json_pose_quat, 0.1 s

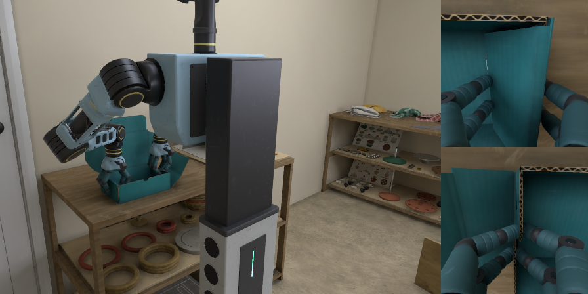R 463 -104 54, 7 1 -100, -2 100 1, 0, tips 18 1 122, 19 13 129, -19 6 131, -19 -6 131. L 463 104 34, 0 6 -100, 1 100 6, 44, tips 18 26 131, 19 -34 130, -19 -34 131, -19 27 131. Base. Camera -687 622 565, 70 -65 -28, -68 -74 2
{"right": {"position": [0.463, -0.104, 0.054], "rotation": [0.035, -0.011, 0.999, 0.006], "gripper": 0.000, "thumb": [0.018, 0.001, 0.122], "index": [0.019, 0.013, 0.129], "middle": [-0.019, 0.006, 0.131], "ring": [-0.019, -0.006, 0.131]}, "left": {"position": [0.463, 0.104, 0.034], "rotation": [0.001, 0.006, 0.999, 0.032], "gripper": 0.044, "thumb": [0.018, 0.026, 0.131], "index": [0.019, -0.034, 0.130], "middle": [-0.019, -0.034, 0.131], "ring": [-0.019, 0.027, 0.131]}, "base": [0.000, 0.000, 0.000]}

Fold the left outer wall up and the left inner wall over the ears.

{"right": {"position": [0.464, -0.104, 0.052], "rotation": [0.034, -0.010, 0.999, 0.003], "thumb": [0.018, 0.020, 0.105], "index": [0.019, -0.018, 0.111], "middle": [-0.019, -0.031, 0.104], "ring": [-0.019, 0.030, 0.103]}, "left": {"position": [0.464, 0.109, 0.027], "rotation": [0.003, 0.006, 0.999, 0.035], "gripper": 0.041, "thumb": [0.018, 0.024, 0.131], "index": [0.019, -0.033, 0.131], "middle": [-0.019, -0.034, 0.132], "ring": [-0.019, 0.021, 0.131]}}
